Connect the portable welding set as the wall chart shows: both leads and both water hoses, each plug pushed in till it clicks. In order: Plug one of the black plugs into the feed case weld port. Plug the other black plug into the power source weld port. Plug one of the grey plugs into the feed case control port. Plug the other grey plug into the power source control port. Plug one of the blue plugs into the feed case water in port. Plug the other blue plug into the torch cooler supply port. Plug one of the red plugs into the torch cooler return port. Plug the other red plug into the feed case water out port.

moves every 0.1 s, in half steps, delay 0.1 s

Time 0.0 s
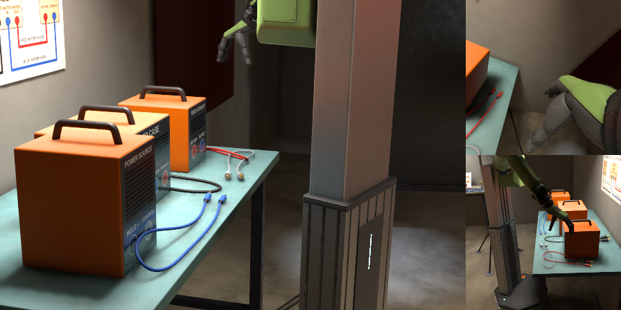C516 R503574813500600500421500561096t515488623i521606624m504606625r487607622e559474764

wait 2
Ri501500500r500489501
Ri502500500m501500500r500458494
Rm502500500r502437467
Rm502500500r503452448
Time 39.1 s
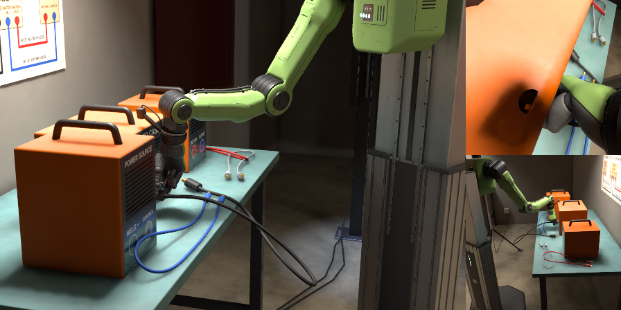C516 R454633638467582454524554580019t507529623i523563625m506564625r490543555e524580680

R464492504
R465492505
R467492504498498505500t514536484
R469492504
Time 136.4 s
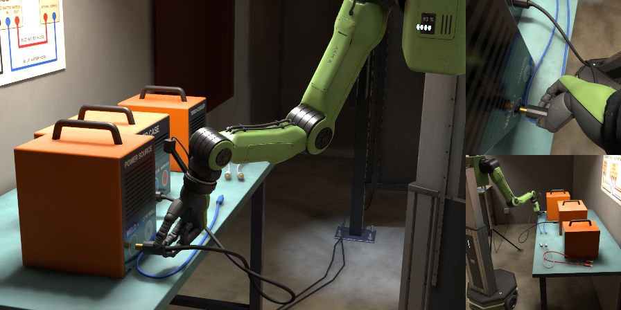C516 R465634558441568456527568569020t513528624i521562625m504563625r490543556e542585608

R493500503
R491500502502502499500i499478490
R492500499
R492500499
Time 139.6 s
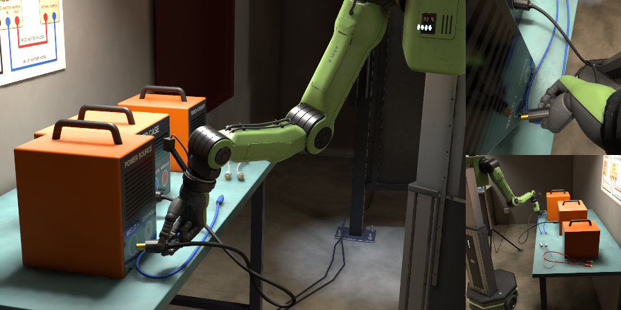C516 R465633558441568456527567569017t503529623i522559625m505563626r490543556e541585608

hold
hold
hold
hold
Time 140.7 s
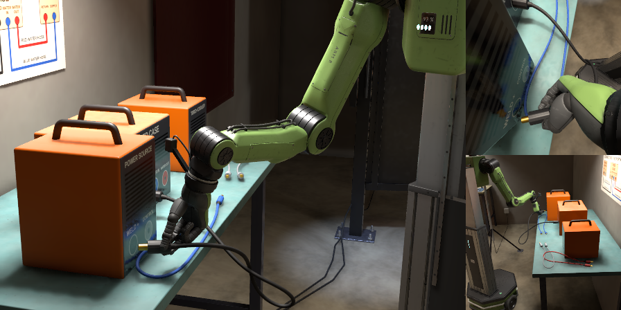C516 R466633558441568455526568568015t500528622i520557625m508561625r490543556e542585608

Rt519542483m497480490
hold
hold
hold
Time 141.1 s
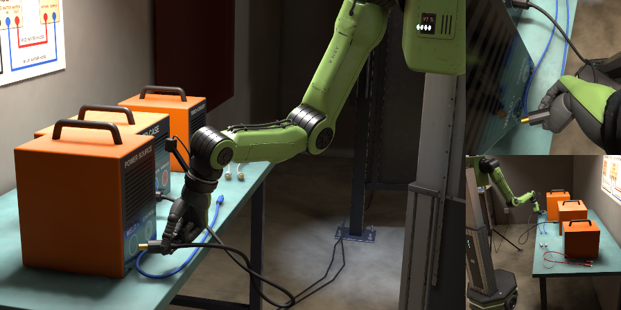C516 R466633558441568455526568568015t499528622i520556624m509560625r490543556e542585608

hold
hold
hold
hold
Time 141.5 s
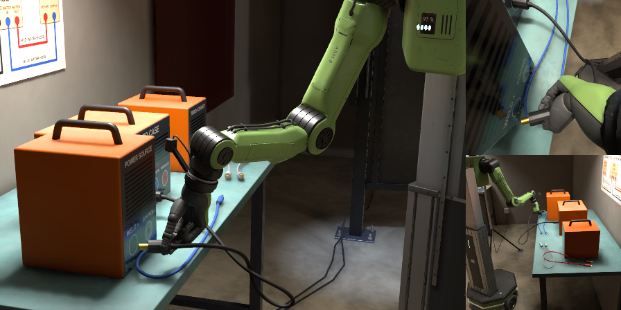C516 R466633558441568455526568568015t498528622i520555624m509560625r490543556e542585608

hold
hold
hold
hold
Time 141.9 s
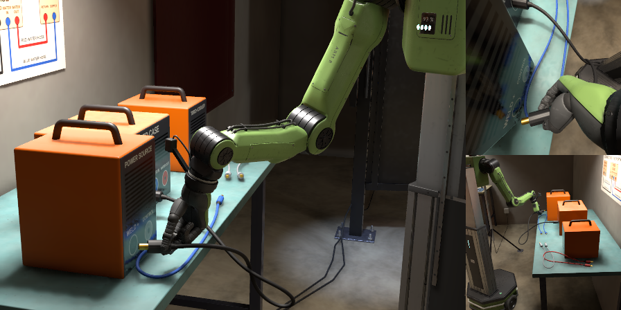C516 R466633558441568455527568568015t498528622i520555624m509560625r490543556e542585608

hold
hold
hold
hold
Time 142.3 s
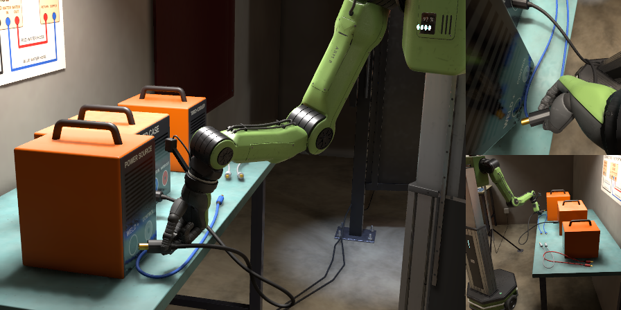C516 R466633558441568455527568568014t498528622i520555624m509560625r490543556e542585608

hold
hold
hold
hold
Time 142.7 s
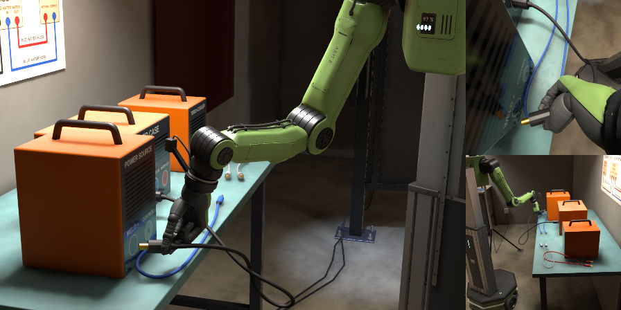C516 R466633558441568455527568568014t497528622i520555624m509560625r490543556e542585608

hold
hold
hold
hold
hold
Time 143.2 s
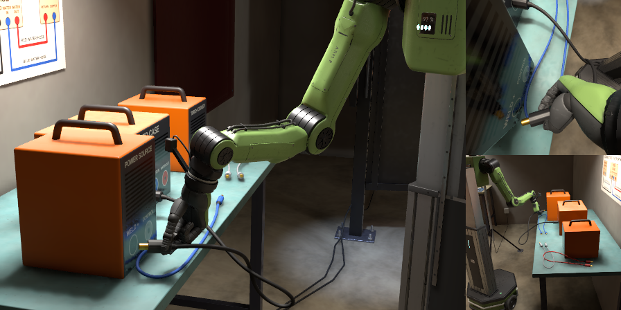C516 R466633558441568455527568568014t497528622i520554624m509560625r490543556e542585608

hold
hold
hold
hold
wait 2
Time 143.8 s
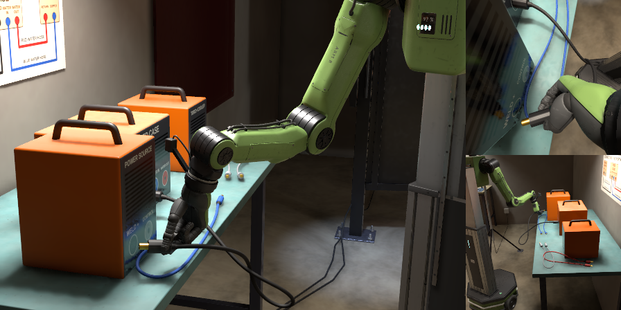C516 R466633558441568455527568568014t497528622i520554624m509560625r490543556e542585608

hold
hold
hold
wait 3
Rt522543483i500483493m496481490
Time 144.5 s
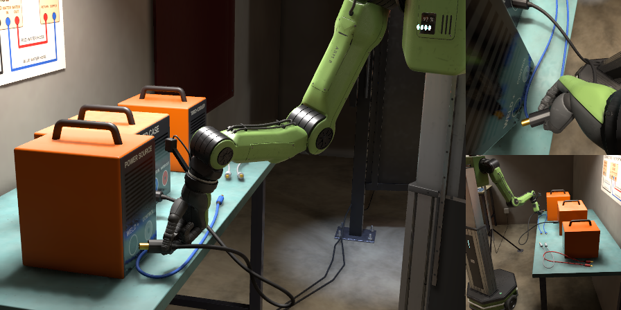C516 R466633558441568455526568568014t496528622i520554624m509560625r490543556e542585608

hold
hold
R501500502
R504500517503500500500i497483492m499479489
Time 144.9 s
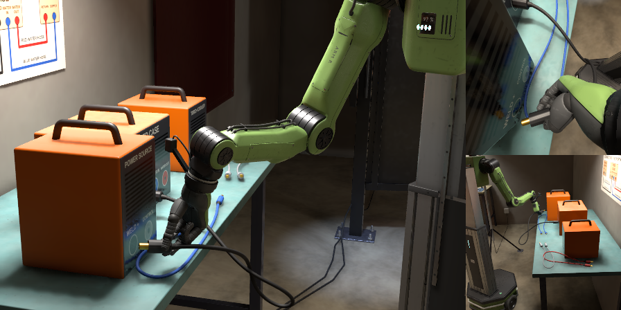C516 R466633558441568455527568568013t497529622i523553624m506561626r490543556e542585608

R508500535505500503500
R510502554507498505500
R513502564509498505500
R514498568511496507500
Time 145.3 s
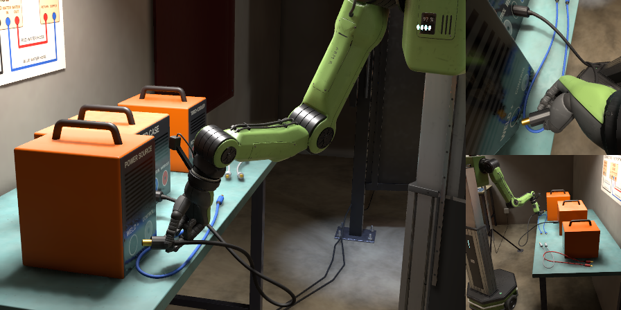C516 R467633565440568457524566571014t497529622i521554625m504561626r490543556e544586614

R514496568511496507500
R514496568512496506500
R513496567514494504500
R514496568515492506500
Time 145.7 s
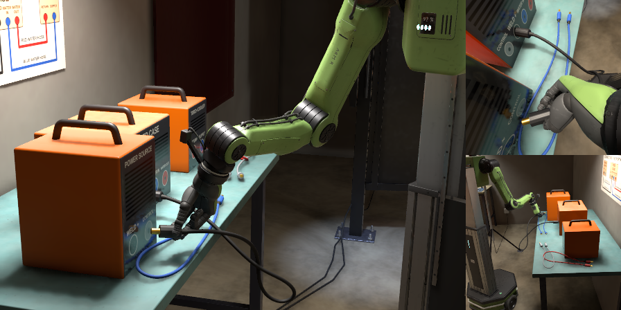C516 R470633581439569462518560578014t497529622i521554625m504561626r490543556e547585631

R512494570515492506500
R507494569515494506500
R499496565515494506500
R488498548511496504500
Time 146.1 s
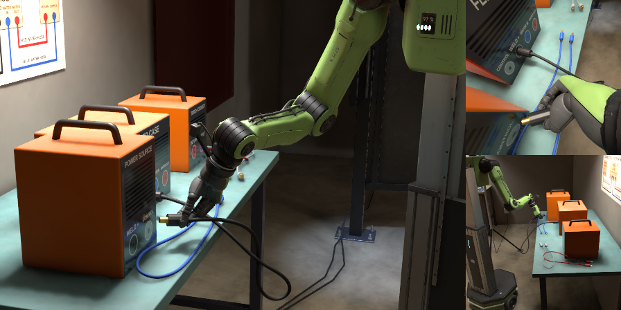C516 R472632594438570465512552584014t497529622i521555625m504561626r490543556e549582641

R480500529507500505500
R484500513
hold
R500498500500500500500
